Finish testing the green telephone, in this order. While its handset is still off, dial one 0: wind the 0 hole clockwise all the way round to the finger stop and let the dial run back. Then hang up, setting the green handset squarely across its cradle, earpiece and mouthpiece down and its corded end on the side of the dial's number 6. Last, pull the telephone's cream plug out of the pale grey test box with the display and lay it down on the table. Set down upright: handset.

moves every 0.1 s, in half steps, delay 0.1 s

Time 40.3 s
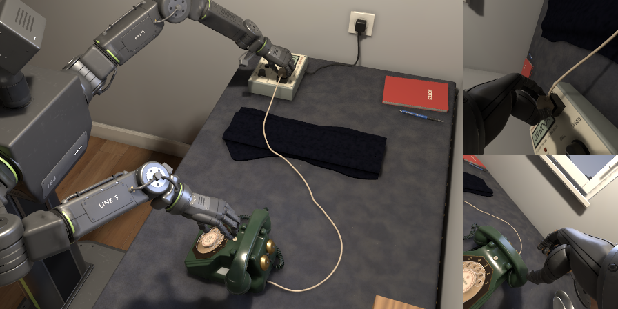C544 R485721418520598498598480492046t513510605i518568605m503568606r490569602l478568593e398667370 L535753604517590541409499541023t515476604i515439606m504440605r489447602l476445592e452669571

Rl499503498 L494484499498498487500t506453465i503537482m501517493
Rl499503498 L487486502487498466500r500499500
Rl499503498 L485488503483500456500i500537482
Rl499503498 L488490500484500455500t504454466
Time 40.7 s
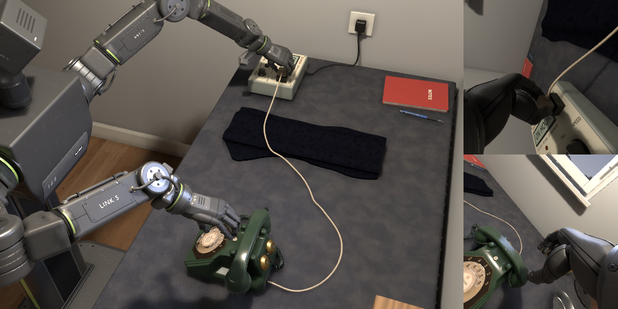C544 R484721419520598498598479492046t513510605i518568606m503568606r490569602l478568594e398667370 L534751604524589539409507540023t516475603i518439606m504440605r489447602l476445592e446669577

Rl499503498 L490492501485500457500
Rl499503498 L496494495490500469500
Rl499503498 L499494493498500492500
Rl499503498 L504492493506502515500t507455467m499520491
